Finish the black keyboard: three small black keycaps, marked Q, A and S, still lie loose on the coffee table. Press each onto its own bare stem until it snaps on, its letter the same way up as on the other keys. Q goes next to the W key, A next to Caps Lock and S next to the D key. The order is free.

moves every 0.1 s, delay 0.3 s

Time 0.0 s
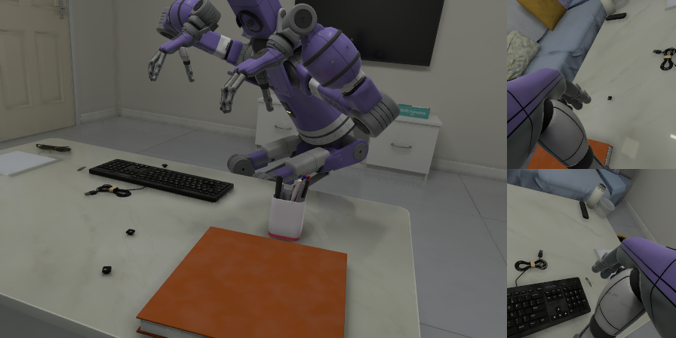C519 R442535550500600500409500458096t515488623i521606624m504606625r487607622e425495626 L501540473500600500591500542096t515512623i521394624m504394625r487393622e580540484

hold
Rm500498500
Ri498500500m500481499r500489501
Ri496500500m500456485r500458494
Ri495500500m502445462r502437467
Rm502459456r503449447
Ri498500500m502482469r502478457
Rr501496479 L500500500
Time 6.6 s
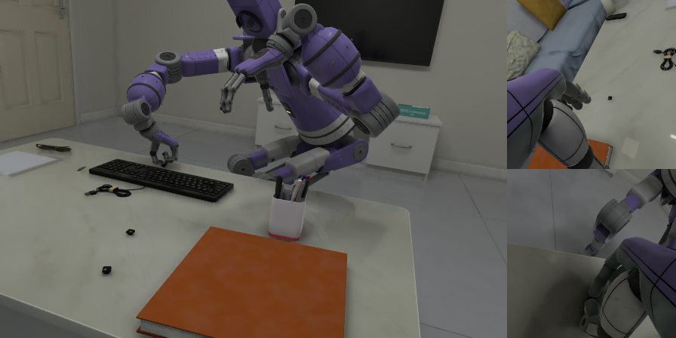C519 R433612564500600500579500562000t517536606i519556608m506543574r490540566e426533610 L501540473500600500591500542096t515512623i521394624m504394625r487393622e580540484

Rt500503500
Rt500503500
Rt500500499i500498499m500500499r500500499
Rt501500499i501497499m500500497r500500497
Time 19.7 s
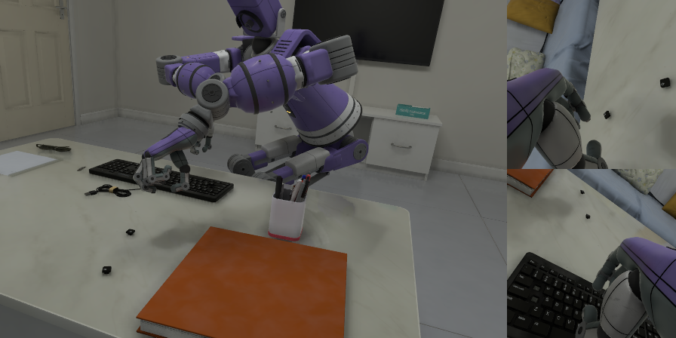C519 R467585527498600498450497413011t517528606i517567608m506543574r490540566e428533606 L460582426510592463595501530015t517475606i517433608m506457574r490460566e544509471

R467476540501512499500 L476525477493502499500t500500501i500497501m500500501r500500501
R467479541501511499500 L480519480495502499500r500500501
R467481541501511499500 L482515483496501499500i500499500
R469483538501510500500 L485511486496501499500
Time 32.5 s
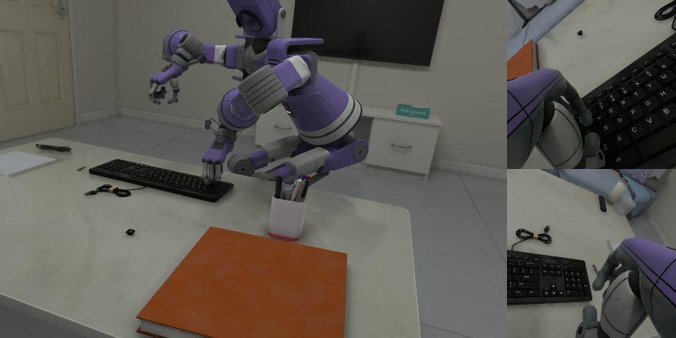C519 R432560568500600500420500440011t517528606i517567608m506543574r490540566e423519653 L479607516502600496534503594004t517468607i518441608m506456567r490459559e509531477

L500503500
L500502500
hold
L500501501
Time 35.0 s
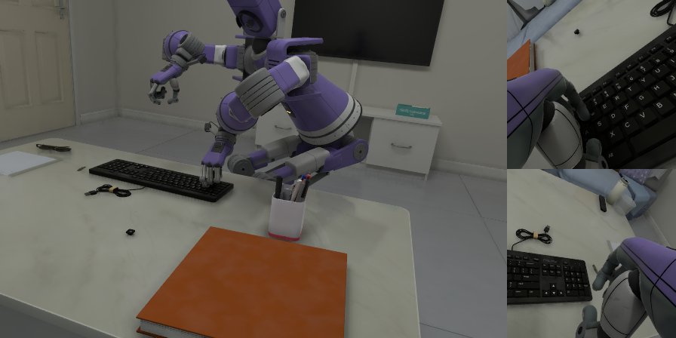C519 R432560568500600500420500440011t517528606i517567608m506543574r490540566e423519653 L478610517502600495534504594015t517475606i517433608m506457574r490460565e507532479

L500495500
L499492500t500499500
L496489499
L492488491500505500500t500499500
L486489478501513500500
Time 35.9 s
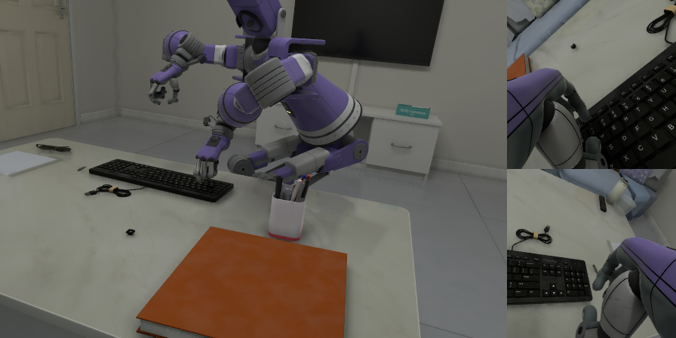C519 R432560568500600500420500440011t517528606i517567608m506543574r490540566e423519653 L474604510502600496546503589012t517472606i517434607m506457574r490460566e513526475

L473498451501530500500
L473499449501531500500
L475499453502528500500
L478499460502524501500
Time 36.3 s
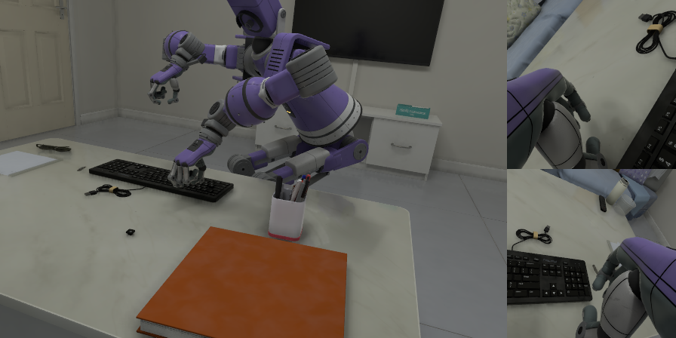C519 R432560568500600500420500440011t517528606i517567608m506543574r490540566e423519653 L463602490502600497578500562012t517472606i517434607m506457574r490460566e535517471

L481500467501521501500
L484500471501518501500
L487499477500513501500e474482506
R500500500 L489498480499509501500e486496503
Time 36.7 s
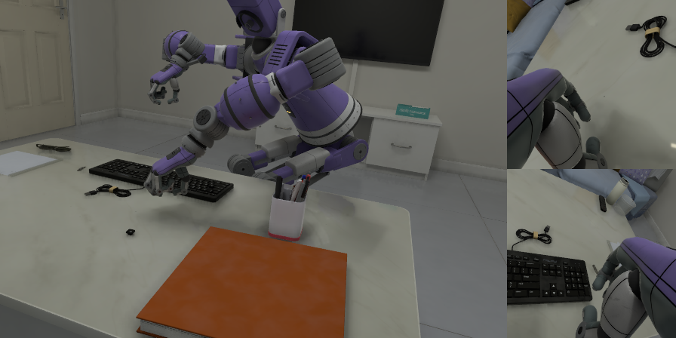C519 R432560568500600500420500440011t517528606i517567608m506543574r490540566e423519653 L454602471502600499596498527012t517472606i517434607m506457574r490460566e540513471

L491500484500508500500e496511498
L490500485500509500500
L492501485500509500500
L493500484500509500500
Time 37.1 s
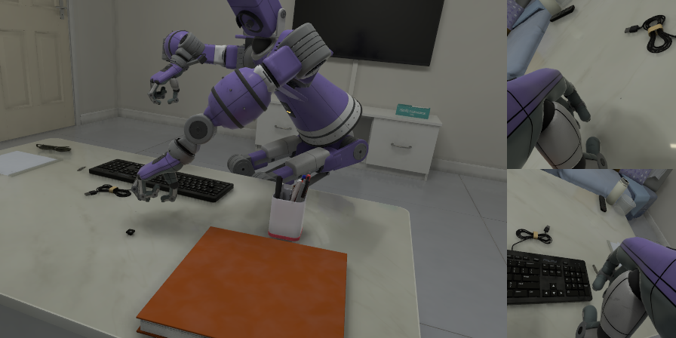C519 R432560568500600500420500440011t517528606i517567608m506543574r490540566e423519653 L449601461501600499600499509012t517472606i517434607m506457574r490460566e530506472

L489501477500513500500
L484502470500518500500
L484503472501518501500
L488502480501513501500
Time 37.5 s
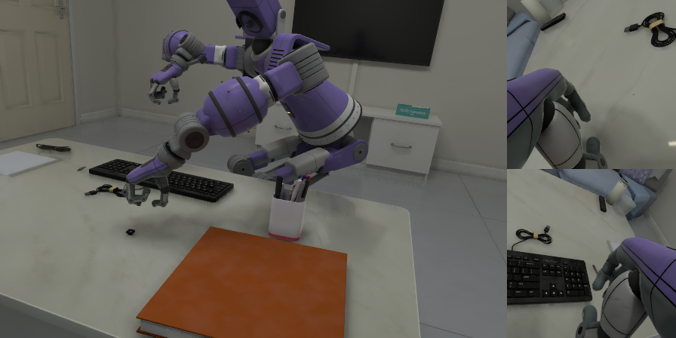C519 R432560568500600500420500440011t517528606i517567608m506543574r490540566e422519653 L445602454501600499600499495012t517472606i517434607m506457574r490460566e531516471

L493501488500508501500
hold
hold
hold
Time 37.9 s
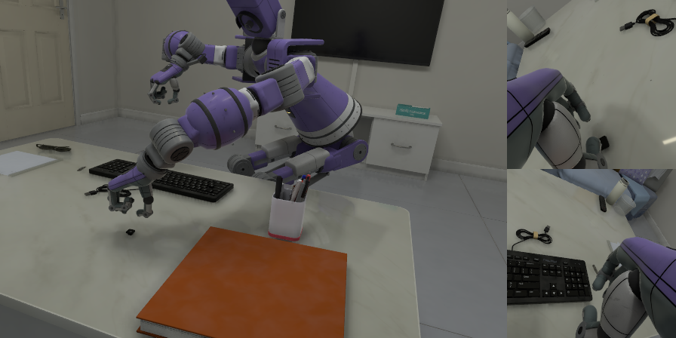C519 R432560568500600500420500440011t517528606i517567608m506543574r490540566e422519653 L440603444500600501596500473012t517472606i517434607m506457574r490460566e519528474

L500507499499499500500
L500514499
L500517500499500500500
L500516500
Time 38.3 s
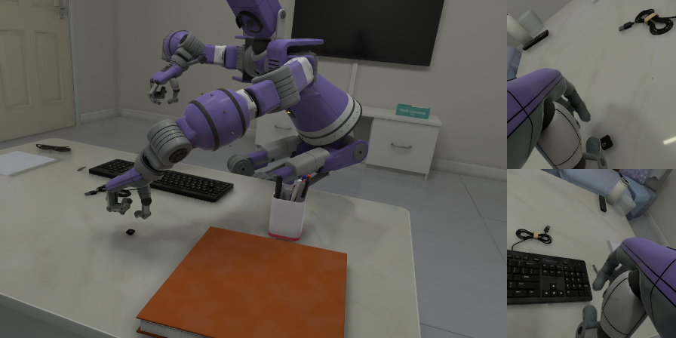C519 R432560568500600500420500440011t517528606i517567608m506543574r490540566e422519653 L439603443500600500596500472012t517472606i517434607m506457574r490460566e517529474

L500513500
L500511499
L500508499
L500505500
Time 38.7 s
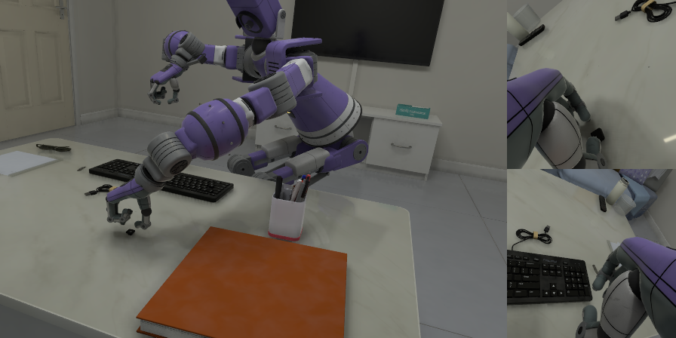C519 R432560568500600500420500440011t517528606i517567608m506543574r490540566e422519653 L439610443500600499596500472012t517472606i517434607m506457574r490460566e515533475

hold
hold
L499500501t500498500i500503500
L499500502501501500500t500496500i500505500
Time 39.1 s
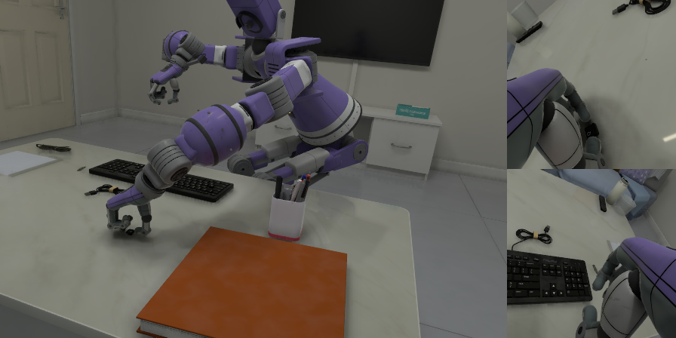C519 R432560568500600500420500440011t517528606i517567608m506543574r490540566e422519653 L439613443500600499596500472012t517472606i517434607m506457574r490460566e513535476

Lt500496500
Lt500497500i500505500
Lt500498500i500505500
Lt500498500i500505500
Li500503500
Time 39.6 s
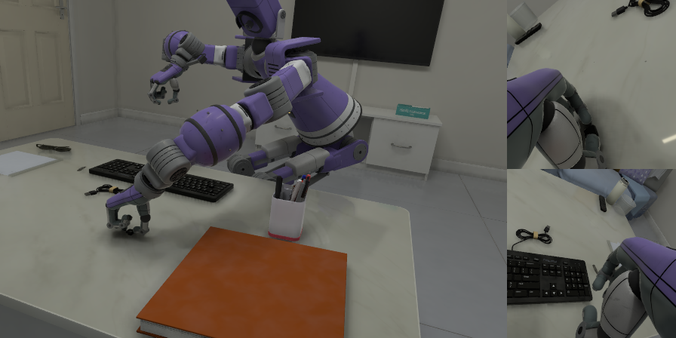C519 R432560568500600500420500440011t517528606i517567608m506543574r490540566e422519653 L439613444500600500596500471006t517469606i518438608m506457574r490460566e513536477

L500501500t500500499i500502499m500500499r500500499
Lt501499499i501503498m500500497r500500497
Lt501497499i501504498
Lm500500497r500500497
L500500500t500497499m500500497r500500497
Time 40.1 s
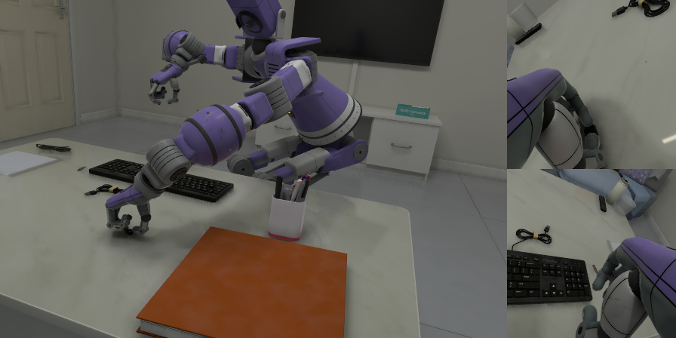C519 R432560568500600500420500440011t517528606i517567608m506543574r490540566e422519653 L439613444500600500596500471004t517468606i518441608m506457574r490460566e513536477

L500498500m500500497
L500495500m500500497r500499498
L500491500
L500488500
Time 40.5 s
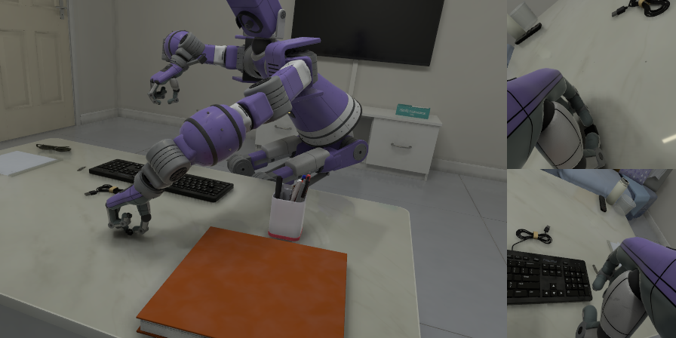C519 R432560568500600500420500440011t517528606i517567608m506543574r490540566e422519653 L439613444500600500596500471004t518468607i518441608m507457569r490460561e513536477

L500488500
L500489500
hold
L500498500
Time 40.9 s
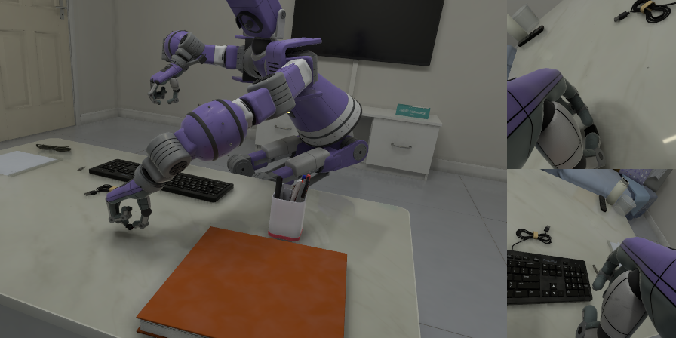C519 R432560568500600500420500440011t517528606i517567608m506543574r490540566e422519653 L439609444500600500596500471004t518468607i518441608m507457567r490459560e514533476

hold
hold
L506496512m500499499r500500499
L515492525499501500500
L523491536
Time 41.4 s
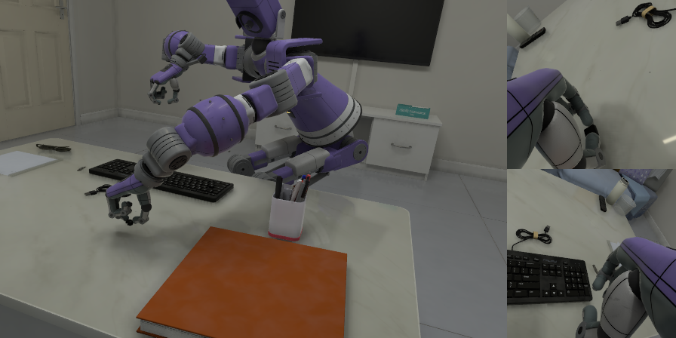C519 R432560568500600500420500440011t517528606i517567608m506543574r490540566e422519653 L439606444500600500596500471004t518468607i518441608m507457567r490459560e515531475

L527493544500501501500
L529495548
L530497549501501501500
L529499549501502501500
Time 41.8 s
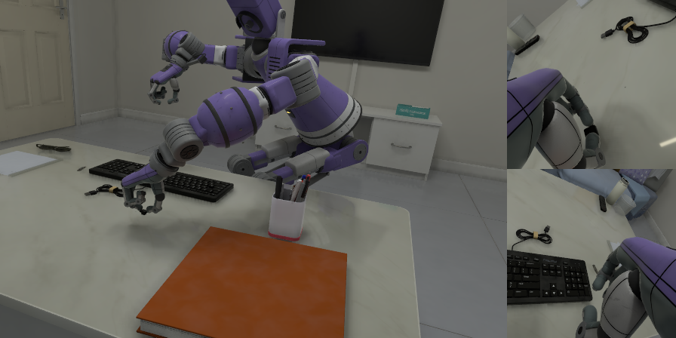C519 R432560568500600500420500440011t517528606i517567608m506543574r490540566e422519653 L446604455500600498596500470004t518468607i518441608m507456566r490459559e527525471

L530500550
L529501550500502500500
L529502550
L529504548500501501500
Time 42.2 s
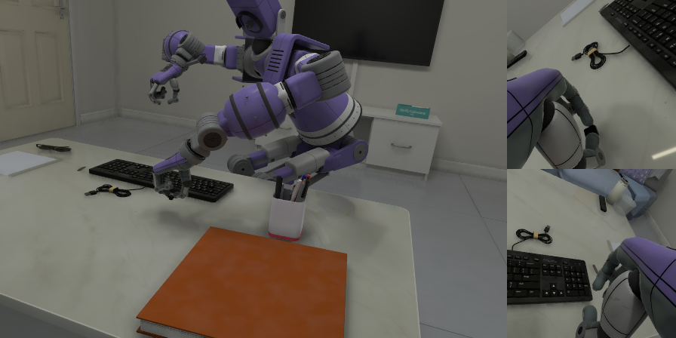C519 R432560568500600500420500440011t517528606i517567608m506543574r490540566e422519653 L458602477498600498595502469004t518468607i518441608m507456566r490459559e544519470

L527505544
L523506538501501500500
L518506530500501500500
L514507523
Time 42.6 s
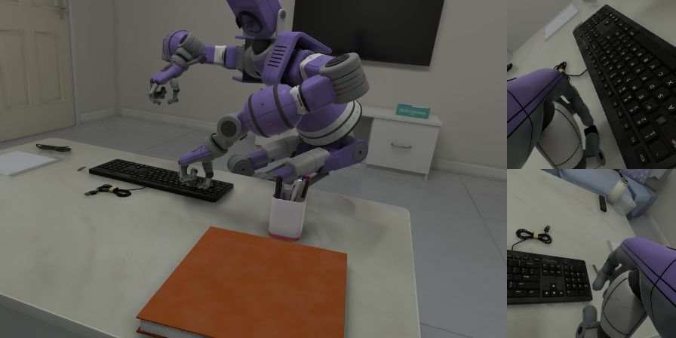C519 R432560568500600500420500440011t517528606i517567608m506543574r490540566e422519653 L470604498497600498594503467004t518468607i518441608m507456566r490459559e555519472

L509506516
L505504509501501500500
hold
hold
